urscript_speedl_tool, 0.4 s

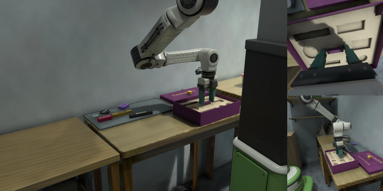R 307 465 1301, -1 100 0, 83 1 55, 60. Base. Camera 535, -1 31 95, 100 2 0

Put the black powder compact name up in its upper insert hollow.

speedl(in_tool([0.030, -0.042, -0.134, 0.02, 0.00, -0.09]), a=5)
rq_move(92)
set_base([0.000, 0.000, 0.000])
